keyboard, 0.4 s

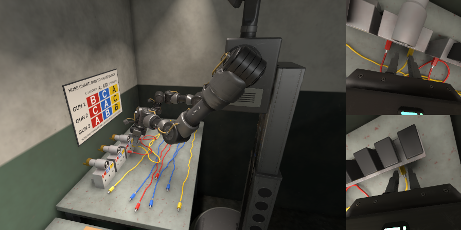R -169 600 1310, -29 95 11, 36 0 93, 25. L -238 589 951, -31 95 3, 9 0 100, 25. Base. Camera 1512, -1 39 92, 100 2 0

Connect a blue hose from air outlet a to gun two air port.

R> d43 r10 e23 L> d13 r3 s102 q20
